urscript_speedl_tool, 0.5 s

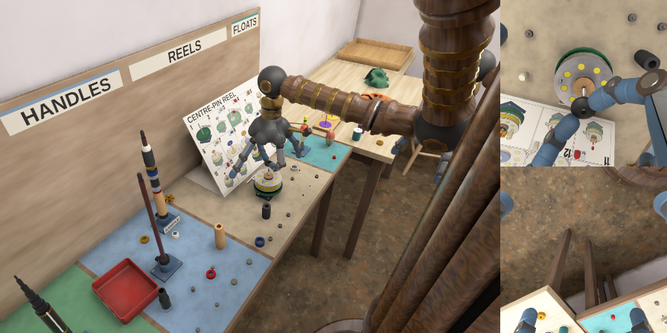R 559 579 761, 0 100 0, -95 0 31, 195, tips 0 -110 179, 109 0 179, 0 109 179, -109 0 179. L 61 635 793, 0 100 0, 45 0 -89, 22, tips 0 21 163, 115 0 177, -1 -21 163, -129 0 171. Base. Camera 764, 0 63 78, 100 0 0

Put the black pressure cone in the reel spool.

speedl(in_tool([0.001, 0.000, 0.000, 0.00, 0.00, 0.00]), a=5) # right
rq_move(0) # right
set_thumb([0.000, 0.000, 0.000]) # right
set_index([0.000, 0.000, 0.000]) # right
set_middle([0.000, 0.000, 0.000]) # right
set_ring([0.000, 0.000, 0.000]) # right
speedl(in_tool([-0.001, 0.002, 0.029, 0.00, 0.00, 0.00]), a=5) # left
rq_move(245) # left
set_thumb([0.000, 0.000, 0.000]) # left
set_index([0.000, 0.000, 0.000]) # left
set_middle([0.000, 0.000, 0.000]) # left
set_ring([0.000, 0.000, 0.000]) # left
set_base([0.000, 0.000, 0.000])
